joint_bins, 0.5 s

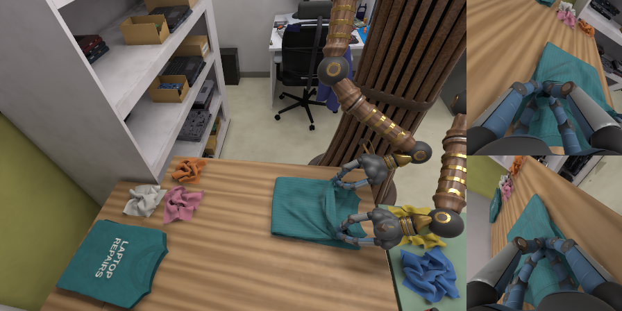R joints -12 36 -99 65 8 -111 -23, 481 30 857, 52 -64 -56, -19 55 -81, 5, tips 0 -10 179, 12 5 180, -2 14 176, -15 -1 172. L joints 24 8 -15 68 63 -67 68, 675 137 856, 41 -74 -53, -4 -59 80, 5, tips 0 9 178, 14 -3 180, -1 -15 175, -15 -1 179. Torso joints 613. Base. Camera 1136 153 1699, -44 -50 -74, -66 74 -11

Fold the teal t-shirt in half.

99 130 127 104 125 123 123 0 128 128 128 128 128 128 128 128 128 128 128 128 133 129 133 119 145 122 109 0 128 128 128 128 128 128 128 128 128 128 128 128 128 128 128 128
